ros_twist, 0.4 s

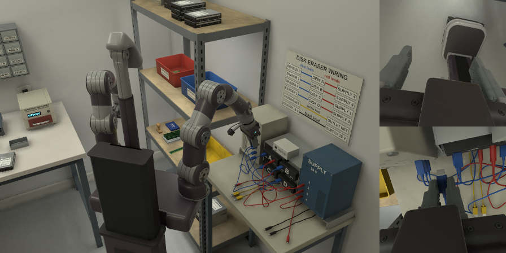R 427 -374 197, 24 -23 -94, -70 -71 -1, 15. L 323 258 241, 0 0 -100, 0 -100 0, 94. Base. Camera -995 -553 1138, 81 29 -51, 31 -95 -4

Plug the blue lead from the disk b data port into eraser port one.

right_twist: {linear: {x: 0.033, y: 0.026, z: -0.015}, angular: {x: 0.00, y: 0.00, z: 0.00}}
right_gripper: {position: 0.000}
left_twist: {linear: {x: 0.000, y: 0.000, z: 0.000}, angular: {x: 0.00, y: 0.00, z: 0.00}}
left_gripper: {position: 0.094}
cmd_vel: {linear: {x: 0.000, y: 0.000}, angular: {z: 0.000}}
